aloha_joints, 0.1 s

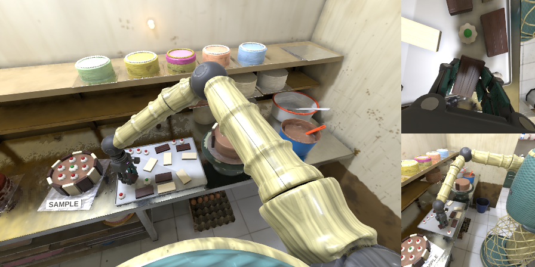R joints 99 2 51 87 105 54 20, 708 155 879, -2 -1 -100, -83 56 1, 46. Torso joints 787. Base. Camera 129 -27 1641, 69 -24 -69, -32 -95 0
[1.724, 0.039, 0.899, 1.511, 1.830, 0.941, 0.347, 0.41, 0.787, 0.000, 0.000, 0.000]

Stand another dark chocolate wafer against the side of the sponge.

[1.754, 0.067, 0.926, 1.525, 1.915, 1.070, 0.223, 0.36, 0.787, 0.000, 0.000, 0.000]
